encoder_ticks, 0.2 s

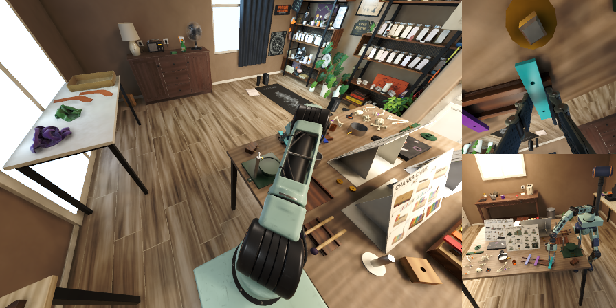R joints 51 68 -3 55 32 36 -57, 571 -565 833, 48 -16 -86, 30 95 -1, 27. Torso joints 355. Base. Camera -6 101 1493, 64 -29 -71, -42 -91 0
2624,2819,2017,2669,2414,2454,1404,27,355,0,0,2048

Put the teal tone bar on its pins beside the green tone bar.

2629,2792,2021,2698,2413,2455,1396,0,355,0,0,2048
